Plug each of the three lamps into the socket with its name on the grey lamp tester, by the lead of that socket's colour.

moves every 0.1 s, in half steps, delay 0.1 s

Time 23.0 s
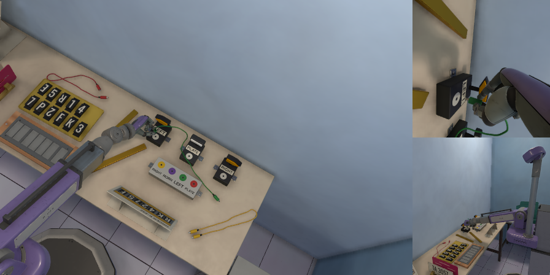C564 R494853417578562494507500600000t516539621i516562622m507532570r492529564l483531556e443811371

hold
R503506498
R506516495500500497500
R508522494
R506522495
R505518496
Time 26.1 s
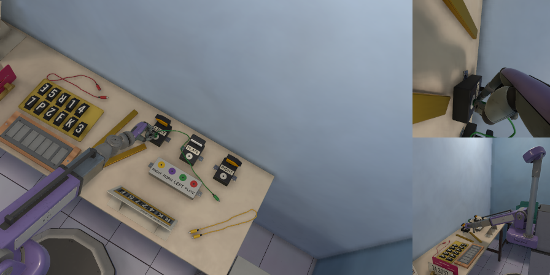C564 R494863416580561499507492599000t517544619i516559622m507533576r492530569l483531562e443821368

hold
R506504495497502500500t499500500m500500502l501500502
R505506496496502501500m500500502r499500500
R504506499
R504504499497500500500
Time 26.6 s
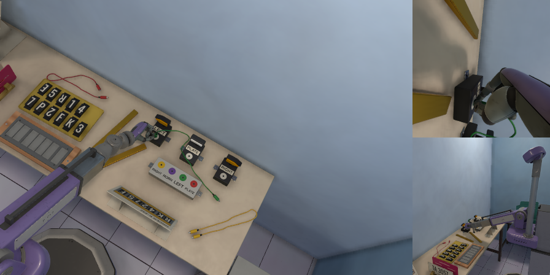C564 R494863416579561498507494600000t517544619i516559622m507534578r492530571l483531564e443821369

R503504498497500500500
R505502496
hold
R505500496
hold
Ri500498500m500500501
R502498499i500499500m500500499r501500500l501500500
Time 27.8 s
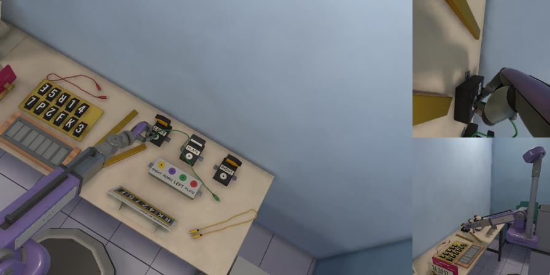C564 R494863416579561497507495600000t517542619i516560622m507533578r491530572l482530564e443820370

R515482504493500500500i500504499
R512486503496500501500i500503499
R508490501497500500500t498500500i500501500
Ri500498500
Rt498502499i500497500
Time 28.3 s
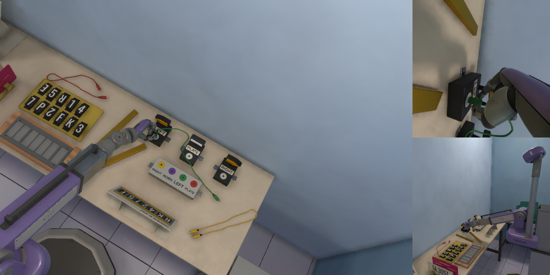C564 R497860417579561495507500600000t518536620i516565621m507534578r491530572l482530564e445817372

Rt498503499i500496500
Rt497496502i498508502m499503509r500501506l501502507
R498500501t498496502i499508501
R498500504t501511496i501494498m500502505r500501503l501501504
Rt504526488i505472491m500499497r500499496l501500498
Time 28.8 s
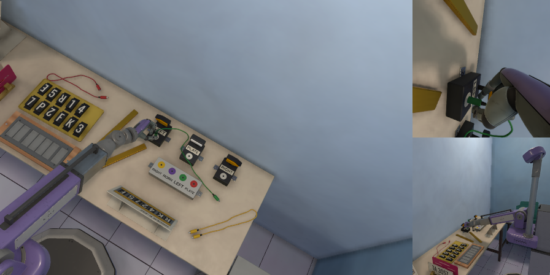C564 R497860417579561494507500600004t515533622i515568623m506536584r491531577l482532569e445817372

Rt505534482i506466487r500499496l502499496
Rt505535480i504470486m500498496r500499496l502499496
Ri503470486m500499496r500499496l502500496
Rt506533481i504471487m500499496r500499496l501499496
Rt505527486i503478492m500499496r500499496l501499496
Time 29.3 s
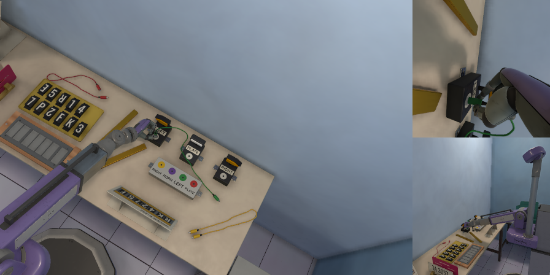C564 R497861417579561494507500600000t514537621i517559621m506534581r492530573l484531564e445818372

Rt504522490i502484495m501499496r500499496l500499496
Rt504518492i500489496m501499496r500499496
Rt503515494i499491497m500499496r500499496l500501498
Rt503513495i500493498m500499496r500500496
Rt503512496i500495499m500500496r500500496l500501499
Rt503511496i500496499l500501499
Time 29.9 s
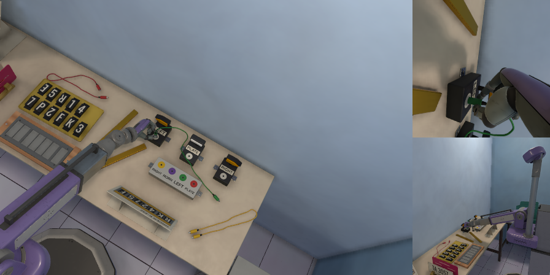C564 R497860417579561494507500600000t515536621i516561622m507532571r492528566l483531557e445818372

Rt503512496i501495499r500500497
Rt503517493i501490497
Ri501489497
Rt504519492i502487496
Rm500500499
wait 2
R501502492510500500500
R504508485519500498500
R502512483519500498500
R500514490513500500500t504515494
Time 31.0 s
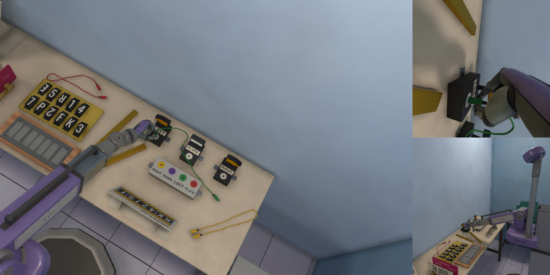C564 R497861416580560498507494600000t515539621i517562622m507533570r492528564l483531556e445819370

R499512496i502483495
R502512496
R503510498
R503510498
Rt506511496
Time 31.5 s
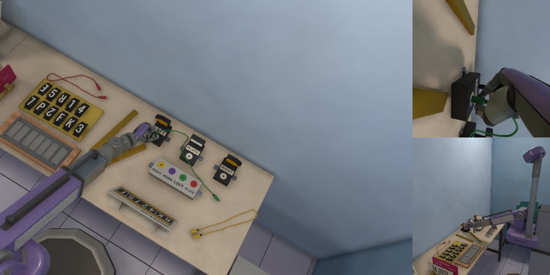C564 R497862415580560501507488599000t513541620i516564622m507533570r492528564l483531556e445822367

hold
hold
R502502499496500501500
R500498500491500502500
R498496501491500502500
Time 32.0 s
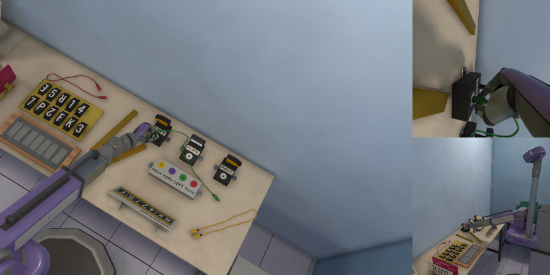C564 R497863415580560501507490599000t514541620i516563622m507533570r492528564l483531556e445821368

R497494500
R499494498497500500500
R499496498t503513494
hold
Rt501508497i501490498r500500498
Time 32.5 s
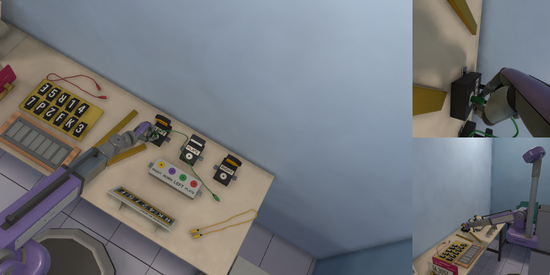C564 R497862416580561498507494600000t516540621i516562622m507533570r492528564l483531556e445820369

Rt501506498i501492498
Rt501503499i501496499r500500499
R500502497t500501500i500499500r500500501
Rt500500499i500501500
hold
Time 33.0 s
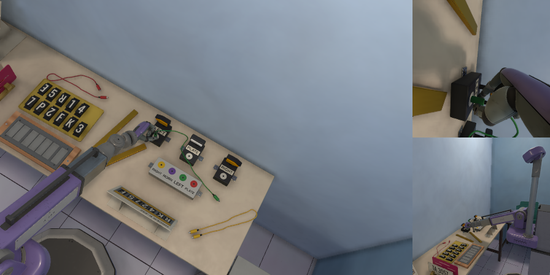C564 R497862416580561498507494600000t515539621i516564622m507533570r492528565l483531556e445820369

R499498498t500499500
R494492499i500501500
R487474500t501495500i500504500
R480448500t501496500
R474420499m500500501
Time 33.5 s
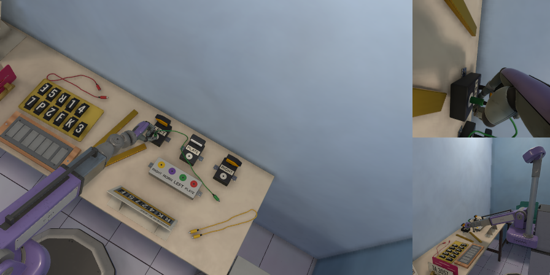C564 R496861416580561498507494600000t515536621i516566623m507533570r492528565l483531557e444819369

R474396499t500494500i500503500m500502505r500500504l499501504
R477398500t499493501m499501510r499502509l499500506
R482416499t499493501i499502500m499500510l500500510
R489446498m499502509r499502508l500501507
R494472499i499499500m500503505l500501506
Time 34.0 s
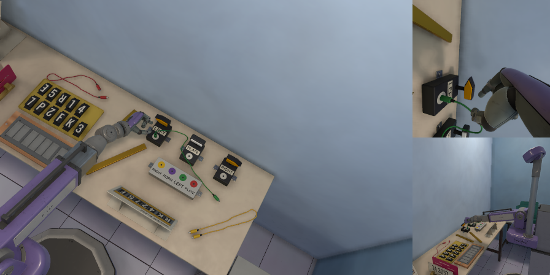C564 R490840416579561498507494600009t515528622i516570623m506533578r492530572l482531563e439801368

Rm500503505r500501503l500501502
Rl500500504
R502500499l500500502
Rm500500502l500500503
hold
R508498497500502500500t500503500
